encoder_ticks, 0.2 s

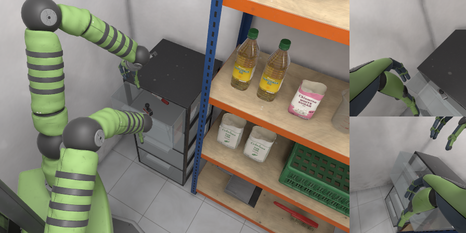R joints -73 75 -21 87 -93 -23 82, 350 406 834, 0 -1 -100, 8 100 -1, 59, tips 15 3 146, 23 78 144, 6 77 144. L joints 40 6 9 125 111 -62 -46, 355 586 1003, 0 0 -100, 47 -88 0, 75, tips 15 5 144, 23 -85 144, 6 -86 144. Torso joints 501. Camera 317 -376 1956, 15 60 -79, 97 -24 0
1214,2904,1809,3034,989,1786,2981,59,15,3,146,23,78,144,6,77,144,2501,2119,2156,3474,3309,1347,1526,75,15,5,144,23,-85,144,6,-86,144,501

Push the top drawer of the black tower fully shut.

1215,2990,1740,2863,871,1713,3166,61,15,4,147,23,78,144,6,79,144,2501,2119,2156,3474,3309,1347,1526,75,15,5,144,23,-85,144,6,-86,144,501
